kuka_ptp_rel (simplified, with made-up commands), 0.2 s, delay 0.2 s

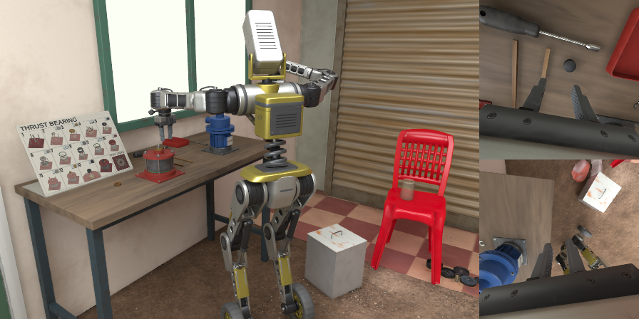R joints 101 55 -81 105 -79 106 94, 419 -250 263, 0 0 -100, -67 -75 0, 24. L joints 86 38 -95 57 -88 83 -131, 570 311 89, -1 -1 -100, 50 -87 0, 44. Torso joints 398. Base. Camera -1360 750 591, 87 -39 -31, -41 -91 0

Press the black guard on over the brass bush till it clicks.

L: PTP_REL {A1 -0.14, A2 -0.78, A3 0.06, A4 -1.37, A5 0.06, A6 -0.03, A7 -0.60}
